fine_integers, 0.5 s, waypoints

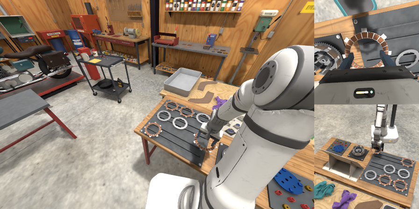R 388 -79 971, 0 1 -100, 46 89 1, 80. Base. Camera 6 164 1584, 73 12 -68, 17 -99 0
38800,-7926,97070,-7498,-30474,-124,7990,0,0,0

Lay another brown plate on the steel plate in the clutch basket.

35691,-20073,98516,-6649,-30621,13,8382,6,0,0
